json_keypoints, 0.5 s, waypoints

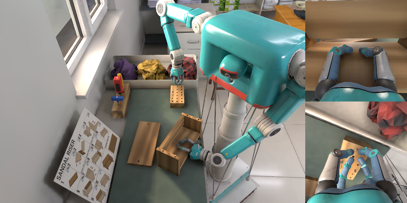R 71 -433 98, 0 0 -100, -45 89 0, 18, tips 0 -16 123, 16 0 123, 0 15 123, -16 0 123. L 378 -41 58, 42 -91 -6, -63 -34 70, 19, tips 0 18 121, 19 0 123, 0 -14 122, -13 0 122. Base. Camera 870 534 1090, -38 -63 -68, -82 57 -7
{"right": {"points": [71.4, -433.3, 218.0, 79.5, -450.2, 97.9, 62.4, -416.3, 98.0], "thumb": [0.0, -15.9, 123.0], "index": [16.0, 0.0, 123.5], "middle": [0.0, 15.4, 123.4], "ring": [-16.2, 0.0, 123.4]}, "left": {"points": [327.4, 68.1, 65.9, 365.4, -47.2, 71.9, 389.8, -34.2, 45.1], "thumb": [0.0, 18.2, 121.3], "index": [19.3, 0.0, 122.5], "middle": [0.0, -13.7, 122.4], "ring": [-13.5, 0.0, 121.8]}, "base": [0.0, 0.0, 0.000]}

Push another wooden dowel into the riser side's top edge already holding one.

{"right": {"points": [70.1, -432.8, 191.7, 78.2, -449.9, 71.7, 61.0, -415.7, 71.8], "index": [15.9, 0.0, 123.5], "middle": [0.0, 15.3, 123.4], "ring": [-16.3, 0.0, 123.8]}, "left": {"points": [327.3, 68.0, 66.9, 370.1, -44.8, 67.6, 384.9, -36.8, 51.0], "thumb": [-1.0, -7.8, 104.3], "index": [-21.7, -1.0, 84.6], "middle": [-3.0, 26.2, 80.4], "ring": [25.5, -1.0, 78.8]}, "base": [-0.3, 0.0, 0.000]}
